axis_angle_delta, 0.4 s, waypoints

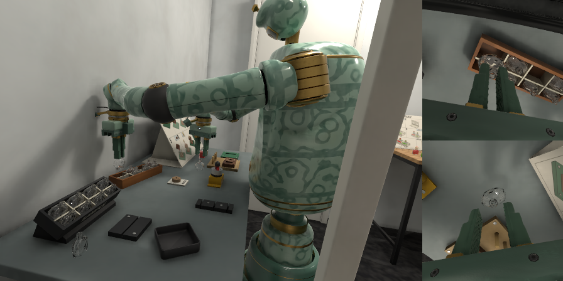R 365 -162 79, 0 0 -100, 92 -40 0, 30. L 597 86 105, -1 0 -100, -7 -100 0, 11. Base. Camera 158 784 343, 17 -96 -21, -98 -19 8

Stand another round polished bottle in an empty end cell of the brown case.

right position: 0.1 0.1 -2.5; rotation: -0.20 0.98 0.06 0.6; gripper: 2.4
left position: -0.2 0.0 -2.5; rotation: 0.09 -0.32 -0.94 2.0; gripper: 0.0
base: 0.0 0.0 0.0
